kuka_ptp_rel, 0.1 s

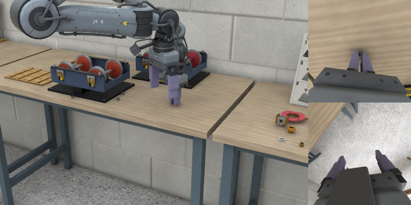R joints -50 1 -1 137 2 -87 -1, 160 -247 210, 0 0 -100, 0 -100 0, 94. L joints 41 6 -87 50 -52 -33 131, 396 37 16, 0 0 -100, -17 99 0, 12. Torso joints 697. Base. Camera -439 -1191 638, 47 79 -39, 86 -52 0

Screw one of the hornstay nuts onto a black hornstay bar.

L: PTP_REL {A1 0.11, A2 0.38, A3 0.25, A4 0.93, A5 -0.54, A6 -0.40, A7 0.48}
L: GRIP(8.9)
